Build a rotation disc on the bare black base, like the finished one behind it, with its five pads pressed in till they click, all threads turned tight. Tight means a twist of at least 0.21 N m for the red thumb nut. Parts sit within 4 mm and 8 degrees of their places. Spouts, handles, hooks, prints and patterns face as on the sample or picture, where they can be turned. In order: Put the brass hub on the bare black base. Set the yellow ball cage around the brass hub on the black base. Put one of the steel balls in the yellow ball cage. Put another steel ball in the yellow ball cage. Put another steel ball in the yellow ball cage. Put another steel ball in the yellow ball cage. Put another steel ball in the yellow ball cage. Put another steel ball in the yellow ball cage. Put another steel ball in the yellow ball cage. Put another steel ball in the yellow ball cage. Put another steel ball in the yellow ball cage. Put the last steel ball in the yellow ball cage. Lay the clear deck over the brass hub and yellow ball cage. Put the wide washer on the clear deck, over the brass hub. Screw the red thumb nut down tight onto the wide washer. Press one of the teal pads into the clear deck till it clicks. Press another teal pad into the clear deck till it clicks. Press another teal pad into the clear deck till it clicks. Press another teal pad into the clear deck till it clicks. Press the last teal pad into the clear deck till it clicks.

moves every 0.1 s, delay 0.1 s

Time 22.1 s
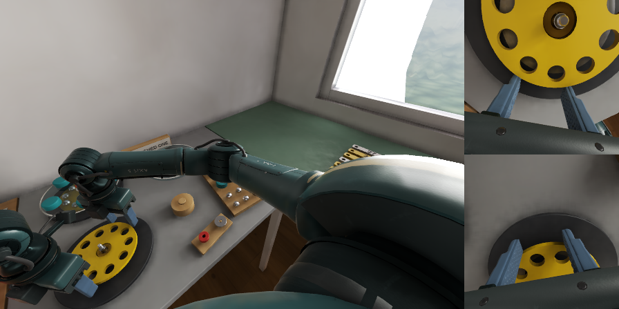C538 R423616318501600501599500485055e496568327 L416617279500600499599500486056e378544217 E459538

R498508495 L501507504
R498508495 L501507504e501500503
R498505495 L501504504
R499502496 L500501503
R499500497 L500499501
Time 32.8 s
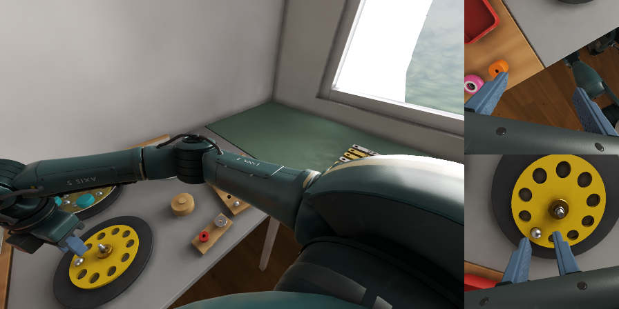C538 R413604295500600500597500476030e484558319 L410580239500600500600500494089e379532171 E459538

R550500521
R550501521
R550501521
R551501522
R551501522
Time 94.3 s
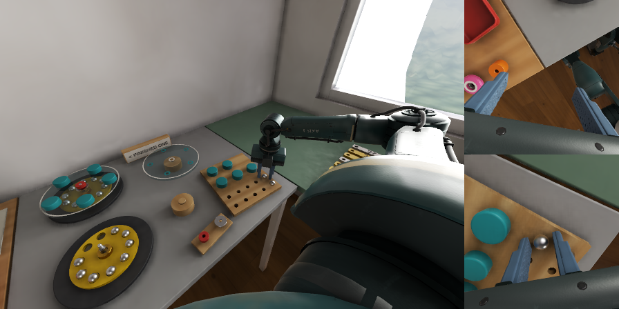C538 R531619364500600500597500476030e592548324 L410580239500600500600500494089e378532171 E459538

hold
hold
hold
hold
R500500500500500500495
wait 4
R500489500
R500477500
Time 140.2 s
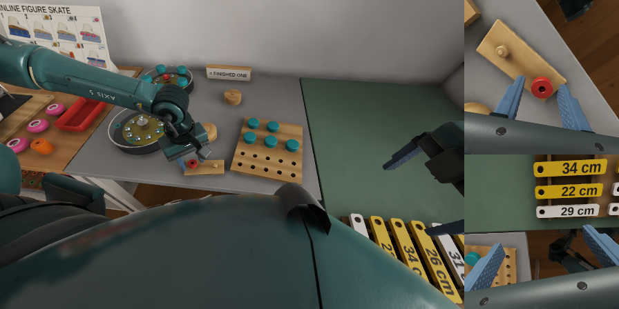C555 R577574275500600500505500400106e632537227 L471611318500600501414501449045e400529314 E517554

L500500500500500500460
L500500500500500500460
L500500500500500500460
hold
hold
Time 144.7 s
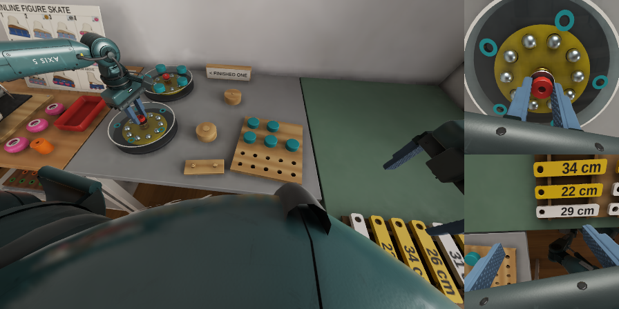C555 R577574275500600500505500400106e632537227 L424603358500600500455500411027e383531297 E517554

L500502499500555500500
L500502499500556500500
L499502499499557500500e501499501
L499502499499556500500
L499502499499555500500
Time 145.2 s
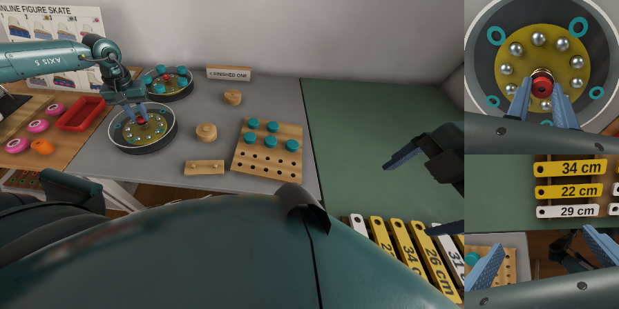C555 R577574275500600500505500400106e632537227 L424603359500600500401500484027e384532297 E517554

L499502499499555500500
L498502499499556500500e500497499
L498502499499556500500
L498502499499556500500
L498502499499556500500
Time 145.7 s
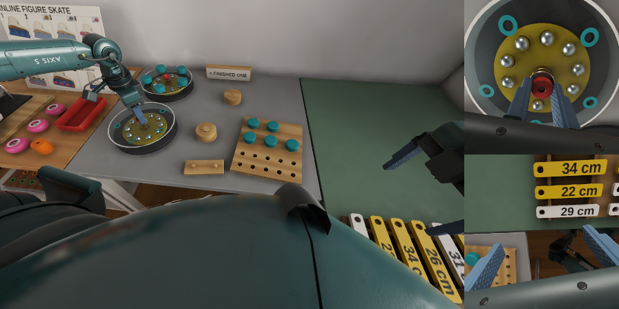C555 R577574275500600500505500400106e632537227 L424603359500600500435500576027e384531298 E517554

L498502500499556500500
L498502500499556500500
L498502500499556500500e501498501
L498502500499556500500
L498502501500556501500
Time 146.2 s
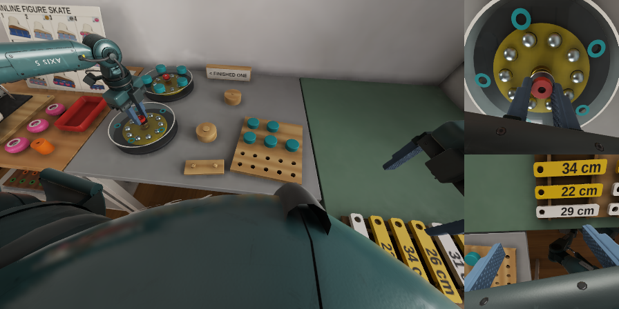C555 R577574275500600500505500400106e632537227 L424603358500600500542500591027e383532297 E517554

L498502501500555501500
L498502501499555500500
L498502501500555500500
L498502501500556501500e501498501
L499502501500552501500
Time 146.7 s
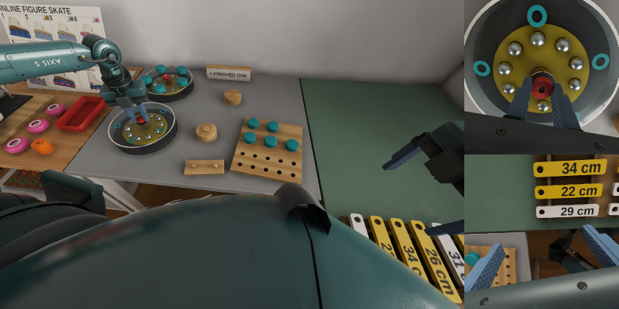C555 R577574275500600500505500400106e632537227 L424604358500600500600500510027e383533297 E517554

L499502501500532500500
L499502501500512500500
hold
hold
L499502501500500500510
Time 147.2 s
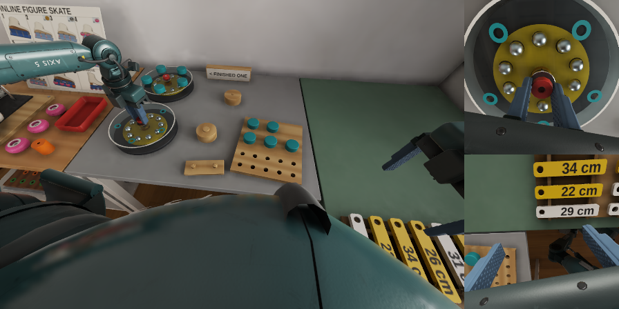C555 R577574275500600500505500400106e632537227 L424604358500600500592500461027e383532297 E517554

L499502501500500500509
hold
hold
L500499500500497500500
L500500500500477501500
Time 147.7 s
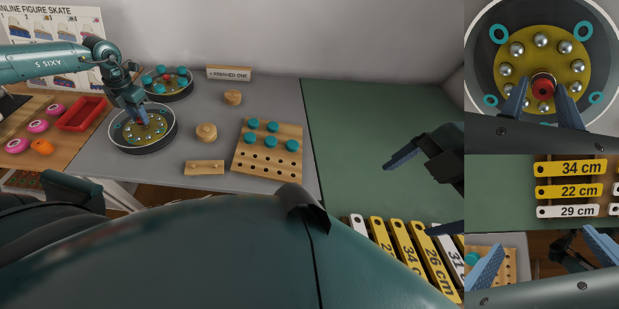C555 R577574275500600500505500400106e632537227 L424604358500600500592500461036e383532297 E517554

L500500500500456501500
L501500500501447500500
L500499500501446500500e500497499
L500500500500445500500
L501499501500445500500
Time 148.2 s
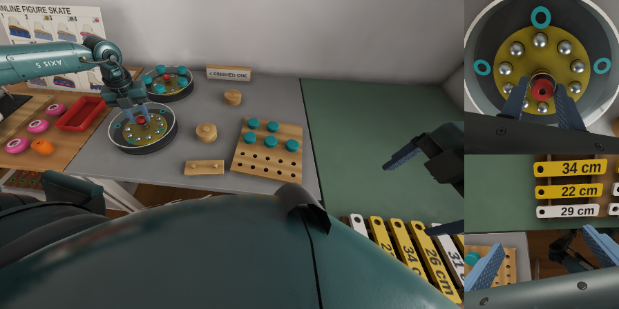C555 R577574275500600500505500400106e632537227 L424604358499600500597501524036e383532297 E517554

L500500500500445500500
L499500500500444500500
L499500499500445500500e501498501
L500500500500444501500
L501500500501445501500
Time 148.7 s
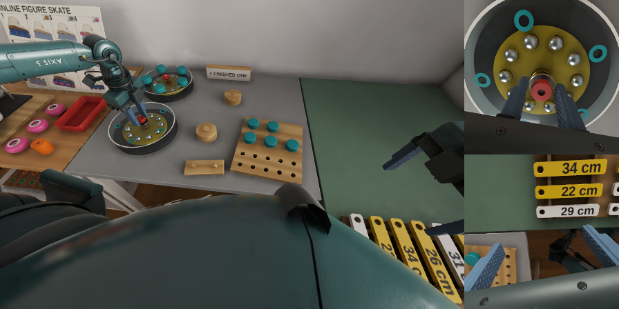C555 R577574275500600500505500400106e632537227 L424604358499600499519501598036e384532297 E517554

L500500500501445500500
L500500500500445500500
L500500500500444500500e501498501
L500500500500445500500
L500499500501445500500
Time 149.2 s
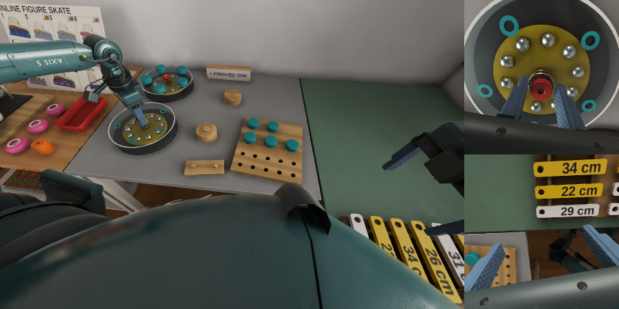C555 R577574275500600500505500400106e632537227 L424604358499600499432500574036e384532298 E517554

L500500499500445501500
L501500500500444501500e501499501
L501500500500444500500
L500499500501445500500
L500500500500445500500e501498501
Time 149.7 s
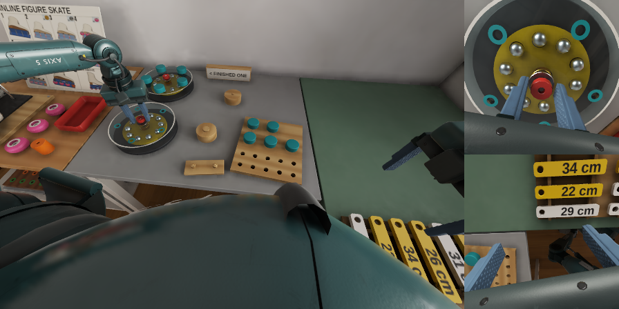C555 R577574275500600500505500400106e632537227 L424604358500600499402499479036e384532297 E517554

L500500500500445500500
L500499501500445500500
L500500500500445500500
L500500500500445501500
L500500499500445501500e501498501
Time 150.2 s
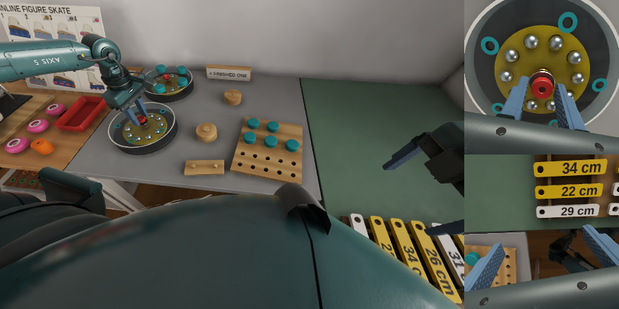C555 R577574275500600500505500400106e632537227 L424604358501600500478500402036e383532297 E517554

L500500500500444500500
L500500500500449500500
L500500500500468500500
L500500500500488500500
L500500500
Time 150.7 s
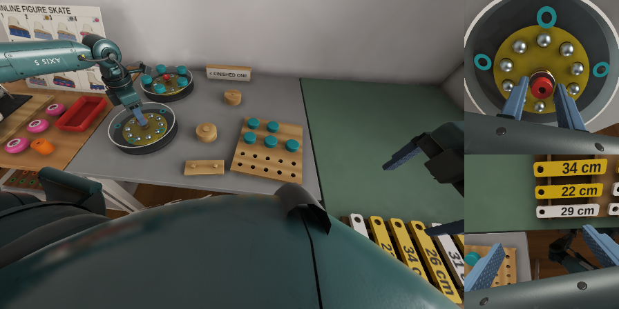C555 R577574275500600500505500400106e632537227 L424604358500600500562500421036e383532297 E517554

L500500500500500500464
hold
hold
hold
L500500500500504500500
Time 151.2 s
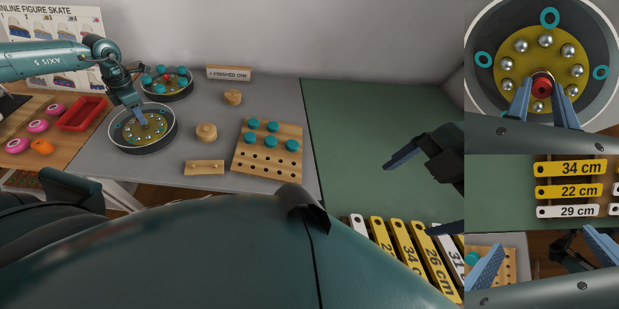C555 R577574275500600500505500400106e632537227 L424604358500600500564500423027e383532297 E517554

L500500500500523500500
L500500500500544500500e501498501
L500500500500554500500
L500500500500556500500
L500500500500555500500
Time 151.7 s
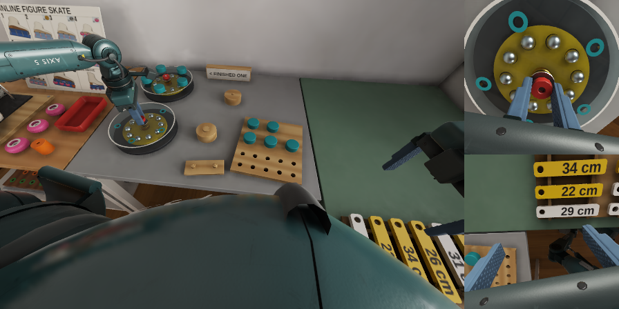C555 R577574275500600500505500400106e632537227 L424604358500600500514500401027e384531297 E517554

L500500500500556499500
L500500500499555499500e501499501
L500500500499555500500
L500500500500555500500
L500500500500556500500e501498501
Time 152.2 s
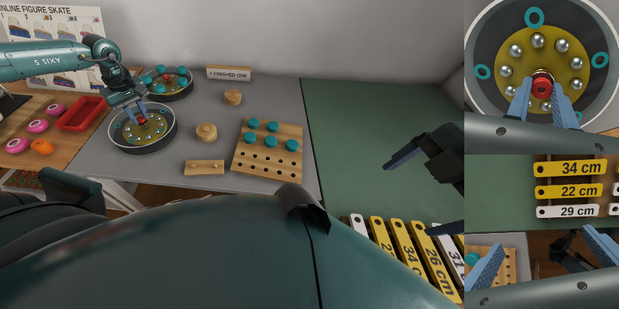C555 R577574275500600500505500400106e632537227 L424604358500600500422500437027e384532297 E517554

L500500500500556500500
L500500500500555500500
L500500500499555500500
L500500500499555500500
L500501500500556500500e500497499
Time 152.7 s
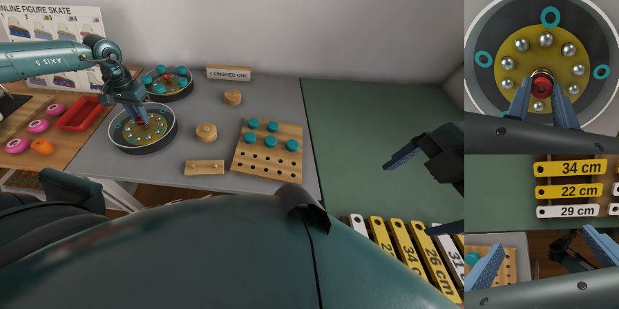C555 R577574275500600500505500400106e632537227 L424604358500600499406500535027e384532298 E517554

L500501500500555500500
L500501500499555500500
L500501500499556499500
L499501500499556500500
L499501500499556500500
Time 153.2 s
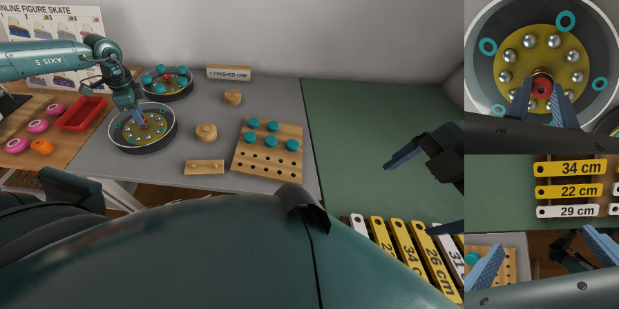C555 R577574275500600500505500400106e632537227 L424603358499600500483500598027e384531298 E517554

L500501500499556500500e501498501
L500501500499555500500
L500501500499555500500
L499501500499556500500
L500501500499555500500
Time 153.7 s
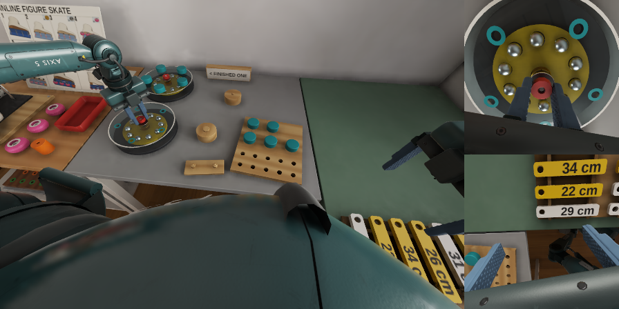C555 R577574275500600500505500400106e632537227 L424604358500600501576500565027e383532297 E517554

L500501500499556501500e501499501
L500501500499556501500
L500501500499552501500
L500501500499533501500
hold
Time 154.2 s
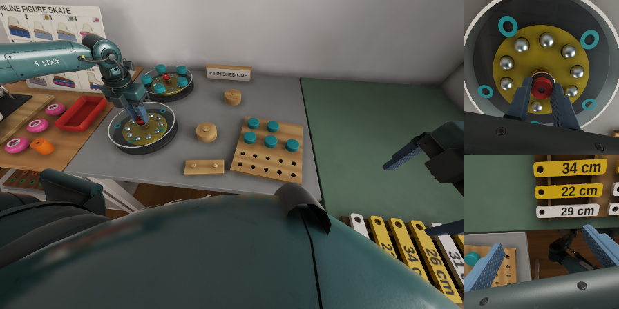C555 R577574275500600500505500400106e632537227 L424604358500600500595500470027e383532297 E517554

hold
L500501500500500500500
hold
hold
L500501500500499500510
hold
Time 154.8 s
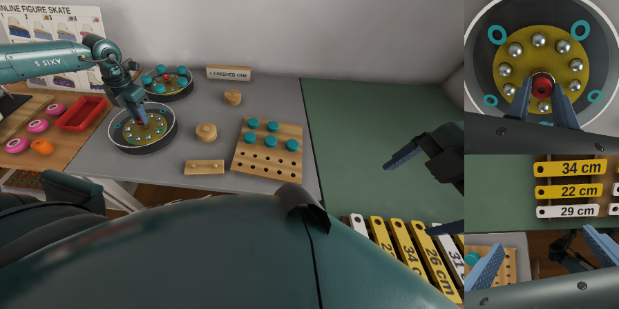C555 R577574275500600500505500400106e632537227 L424604358500600500591500459027e383532297 E517554

hold
hold
L500499500500497500500
L500499500500479501500
L500500501501459501500e501497501
